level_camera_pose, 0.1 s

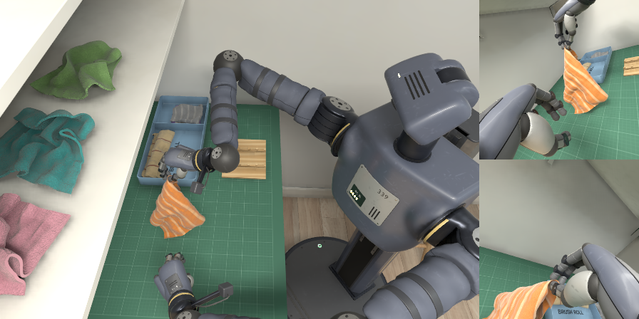R -201 792 578, -37 92 10, -84 -38 39, 0, tips 17 42 123, 23 56 125, 7 54 125, -10 43 56, -22 42 51. L -145 874 336, 0 89 46, 56 38 -74, 24, tips 14 -27 124, 24 -66 125, 7 -66 125, -10 -40 66, -22 -40 59. Base. Camera 1840, 0 78 63, 100 0 0
R450698395463592510416462539000t500500500i500500500m500500500r500500500l500500500 L464719334500589546556538426024t500500500i500500500m500500500r500500500l500500500 B500500500

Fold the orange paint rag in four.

R450698394463592509416462538000t500508497i499495498m500496498 L464718334500589546557538427024t500499500l500500499 B499500495
